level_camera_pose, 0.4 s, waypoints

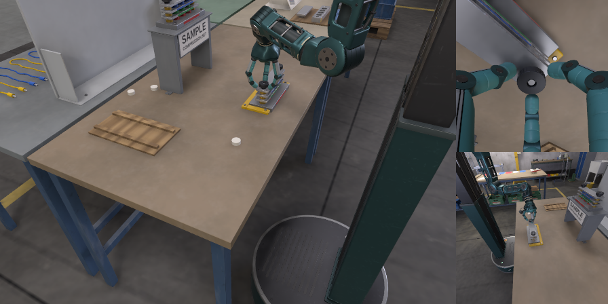R 117 543 1008, 0 100 -1, -25 0 -97, 43, tips 0 -30 152, 26 15 153, -26 15 153. Base. Camera 1442, -1 65 76, 100 2 0
R529636502500600499475500403043t500500500i500500500m500500500 B500500500

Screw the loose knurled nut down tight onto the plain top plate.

R529636502500600500533500405026t500510500i491495500m509495500
